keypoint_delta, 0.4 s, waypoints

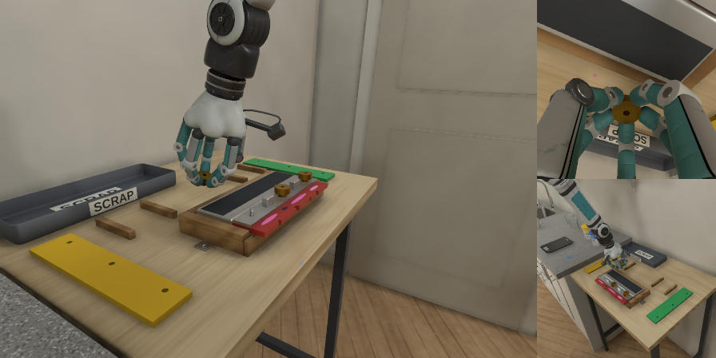R -108 175 531, -26 95 16, -85 -14 -50, 23, tips 0 -18 146, 18 -5 146, 12 16 145, -12 17 145, -20 -6 145. Base. Camera 258, 1 32 95, 100 -3 0

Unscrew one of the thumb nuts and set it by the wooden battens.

R460510532522507460540512505t500511494i482502490m491488492r506490494l516506491 B500500500
